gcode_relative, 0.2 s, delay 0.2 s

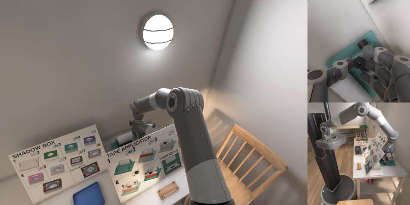R 661 234 94, 0 0 -100, -98 19 0, 20, tips 0 -21 175, 30 15 177, 0 22 179, -30 14 176. Base. Camera 26 155 937, 77 -1 -64, -1 -100 0

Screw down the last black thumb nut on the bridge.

G91 G1 X-0.9 Y-0.4 Z0.1 A0.0 B0.0 C-23.3 S4.5
M100 (index) 0.0 -1.2 -0.4
